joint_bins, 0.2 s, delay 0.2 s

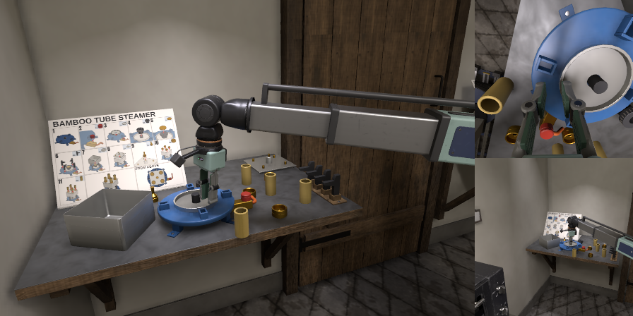R joints 32 96 182 157 0 -91 -56, 744 -431 90, 8 -6 -100, 41 -91 9, 22. Torso joints 537. Base. Camera 891 293 430, -29 -90 -31, -95 32 -5

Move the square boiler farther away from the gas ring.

120 126 119 119 113 148 158 165 128 128 128 128
